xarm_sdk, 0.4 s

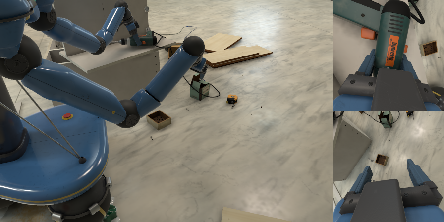R 633 60 448, 21 66 -72, 76 -58 -31, 90. L 507 691 390, 36 -1 -93, -7 -100 -2, 60. Camera 292 -892 921, 19 81 -56, 97 -25 -4
right.set_servo_cartesian([633.1, 60.5, 448.2, -156.6, -38.6, 37.6])
right.set_gripper_position(816)
left.set_servo_cartesian([507.5, 691.2, 389.5, -178.8, -20.8, -4.3])
left.set_gripper_position(546)

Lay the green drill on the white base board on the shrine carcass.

right.set_servo_cartesian([632.7, 59.9, 449.1, -156.6, -38.7, 37.6])
left.set_servo_cartesian([506.3, 691.4, 388.2, -180.0, -23.9, -3.9])
left.set_gripper_position(453)
